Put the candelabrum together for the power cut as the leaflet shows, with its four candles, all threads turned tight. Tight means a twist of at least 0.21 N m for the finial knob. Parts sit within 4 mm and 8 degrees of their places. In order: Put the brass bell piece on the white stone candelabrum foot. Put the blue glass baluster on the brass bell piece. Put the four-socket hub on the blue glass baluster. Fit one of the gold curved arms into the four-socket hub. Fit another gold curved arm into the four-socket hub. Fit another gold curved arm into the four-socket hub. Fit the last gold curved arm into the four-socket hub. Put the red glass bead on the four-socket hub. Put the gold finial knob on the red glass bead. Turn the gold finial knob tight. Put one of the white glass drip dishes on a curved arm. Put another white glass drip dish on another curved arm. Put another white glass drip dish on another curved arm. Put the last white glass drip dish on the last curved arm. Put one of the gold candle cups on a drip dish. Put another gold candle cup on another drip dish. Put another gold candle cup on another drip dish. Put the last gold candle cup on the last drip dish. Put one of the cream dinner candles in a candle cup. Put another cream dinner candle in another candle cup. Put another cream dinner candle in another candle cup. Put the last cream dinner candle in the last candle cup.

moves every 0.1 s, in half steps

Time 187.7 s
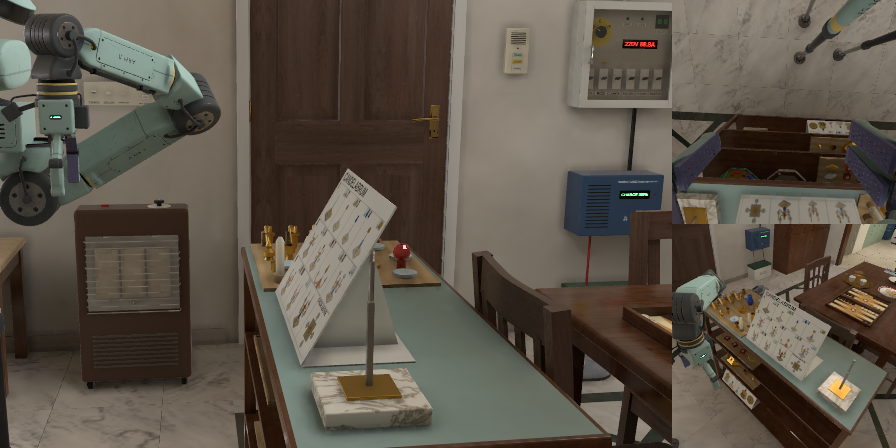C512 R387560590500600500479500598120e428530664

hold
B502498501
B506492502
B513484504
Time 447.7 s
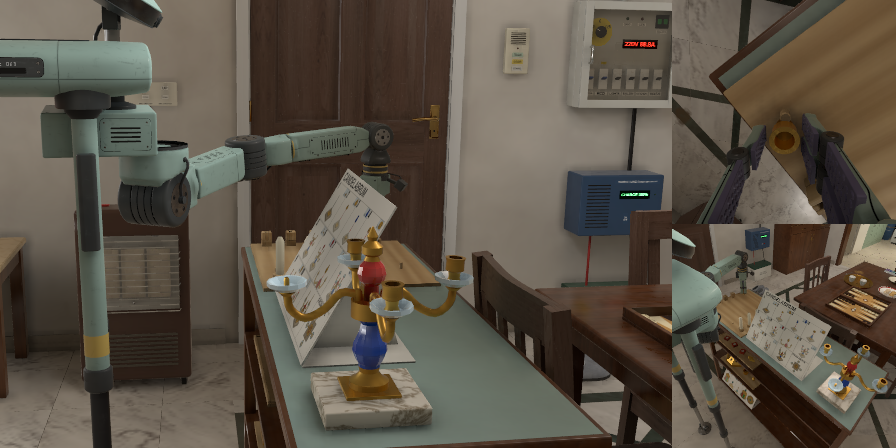C512 R525618783500600500457500410034e447565739

hold
hold
hold
hold
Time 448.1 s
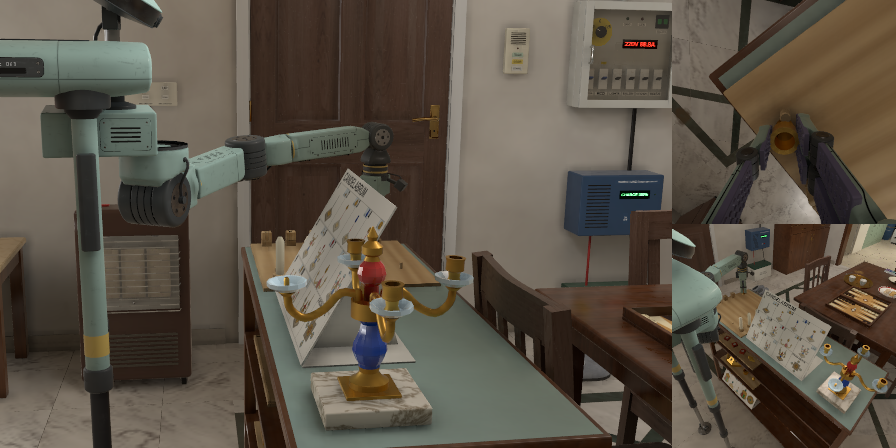C512 R525618783500600500457500410024e447565739

R500486500500500500490
R500462500
R498446496
R497444488
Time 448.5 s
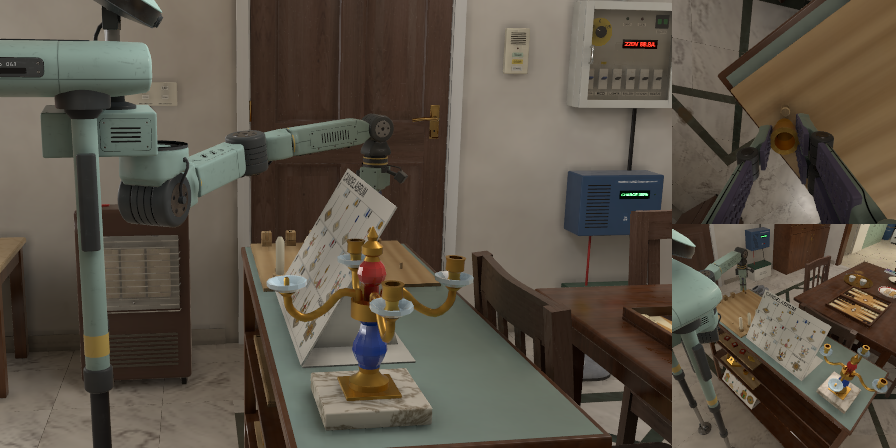C512 R525611783500600500457500410024e448562738

R490444469
R476446442
R467444418500500500500
R463444405
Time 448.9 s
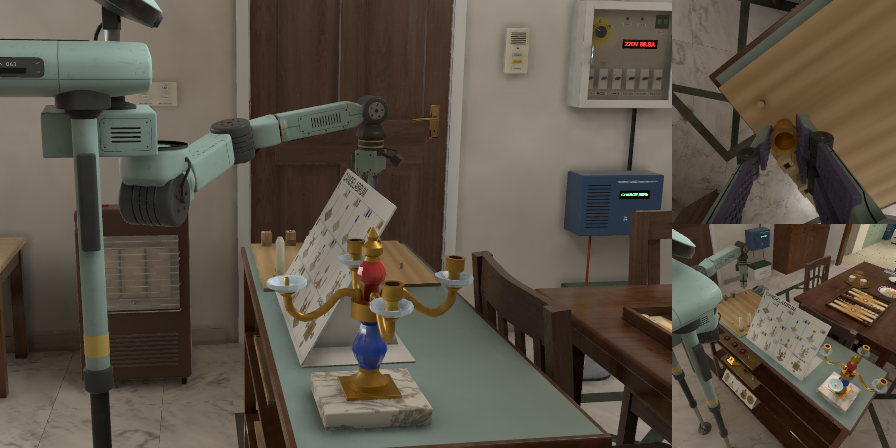C512 R521599771500600501457501410024e437556741

R460446399
R459448398
R460448399
R459450398
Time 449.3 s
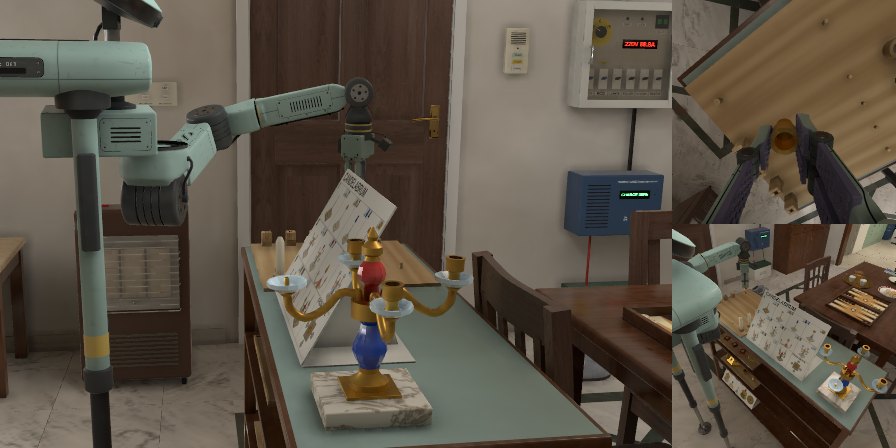C512 R512587749501600501457501410024e425549742

R459452398
R458450396498502501500
R458450396
R457452394
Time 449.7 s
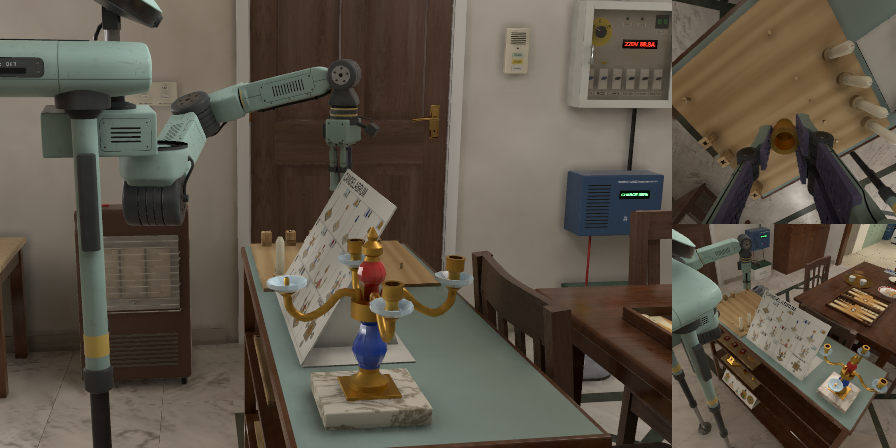C512 R503577727501600501456502410024e417542740

R458456396
R457454394
R462456394497502499500
R465460390e513480489
